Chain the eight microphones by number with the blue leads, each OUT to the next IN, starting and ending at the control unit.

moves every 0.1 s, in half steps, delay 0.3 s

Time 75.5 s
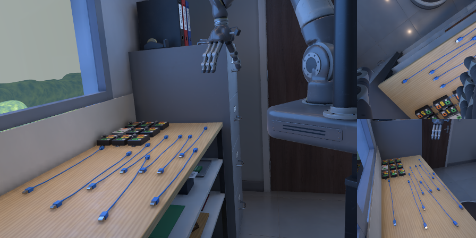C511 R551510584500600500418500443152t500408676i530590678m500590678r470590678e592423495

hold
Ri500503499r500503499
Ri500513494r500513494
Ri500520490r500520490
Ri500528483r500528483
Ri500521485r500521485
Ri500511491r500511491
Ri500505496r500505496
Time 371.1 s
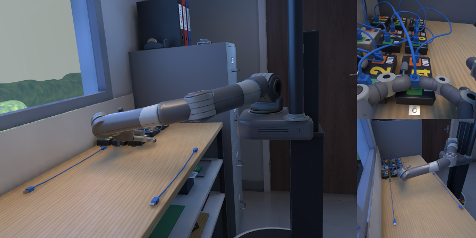C511 R442582592529538588595497469010t500480657i530593676m500513660r470593677e516541505

Rt500517491m500471479
Rt500519489m500468475
R500500500t500520489m500467474
hold
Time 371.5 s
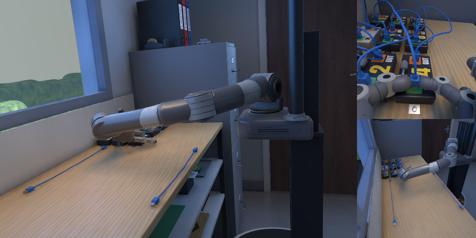C511 R442583592529538588595497469009t500480656i530595676m500513660r470594677e516541505

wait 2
R500504500t500514492m500475483
R500506500498500500500t500504498m500492496
R500506500496500502500t500499500m500501500
R500506502496500502500t500498500m500502500
R500506502496500500500t500497500m500503500
R500502502496500500500t500496500i500502499m500504500r500502499
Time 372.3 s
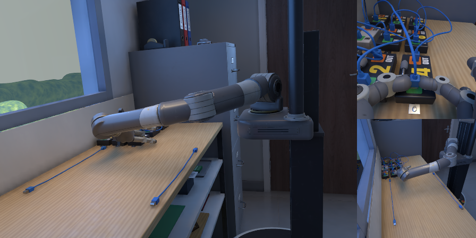C511 R442583592529539587595497469010t500480656i530595676m500513660r470594677e516540505

R500498500492500503500t500494501i500515492m500508500r500516492
R500498500484500505500t500497501i500520489m500506500r500522487
R502498502471500508500t500501501i500520488r500520487
R502498504461500512500i500515489m500501500r500515489
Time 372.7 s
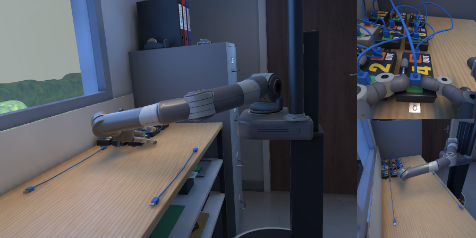C511 R442584592529544585595497469020t500475657i530599674m500519660r470599675e516538505

R502496504453502515500i500510492r500510492
R502498504447502515500
R502498504443502514500i500505496r500503497
R500498504443502516500i500503497
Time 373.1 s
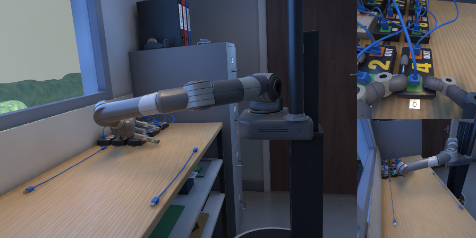C511 R442584592525563573595497470024t500475657i530619662m500522660r470620661e516524506

R500496504443502516500
R502498502445502517500i500503497
R502498502449502515500
R502500502455502511500
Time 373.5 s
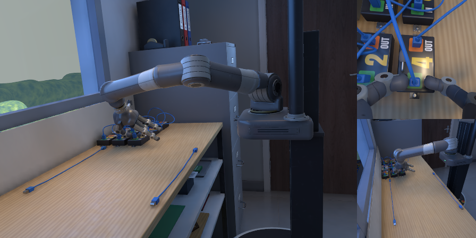C511 R442584592516590540595496470023t500476658i530622659m500522660r470624657e514503517

R500500502467502508500
R500498502480502505500
R500498500490500503500
hold
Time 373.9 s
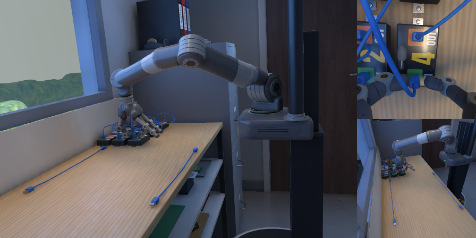C511 R442584591507600505595495470023t500476658i530622659m500522660r470624657e513490531

hold
hold
R500498500
R500496500
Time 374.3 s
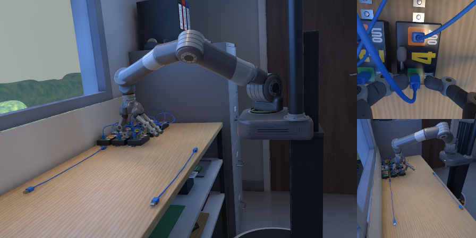C511 R442584591504600499595495470023t500476658i530622659m500522660r470624657e513488533

R500496498
R500496498
hold
hold
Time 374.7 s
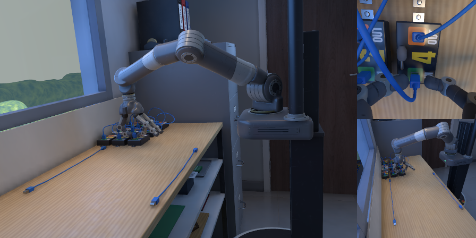C511 R442584591505600499595495470023t500476658i530622659m500522660r470624657e513488533

hold
Rt500505500i500503498m500495500
hold
Rm500495500
Rt500503500m500495500
Rt500498500m500495500
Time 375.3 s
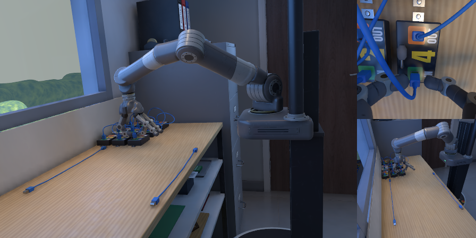C511 R442583591505600499595495470019t500478658i530623658m500520660r470624657e513488533

Rt500507496i500497503m500486492r500497503
Rt500516490i500493506m500474482r500493506
Rt500524484i500493506m500467473r500493506
R502496500t500522485i500492506m500468475r500492506
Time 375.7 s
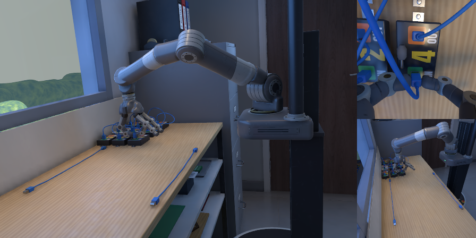C511 R442583591505600499595495470013t500479658i530624657m500515661r470624657e513488533

R502492500t500524485i500492506m500466474r500492506
R502482502i500492506r500492506
R502466504i500492505r500492505
R505454512i500492505m500465473r500492505
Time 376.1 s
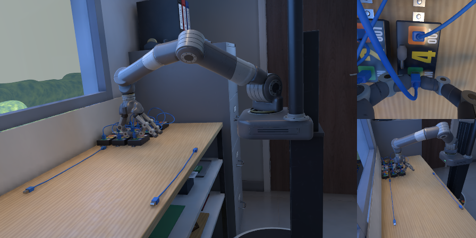C511 R442583591505600499595495470009t500481657i530615665m500514659r470615665e513488533

R508444525t500523484i500492505r500492505
R513444545498500498500i500492505r500492505
R520454567
R525470588e489492543
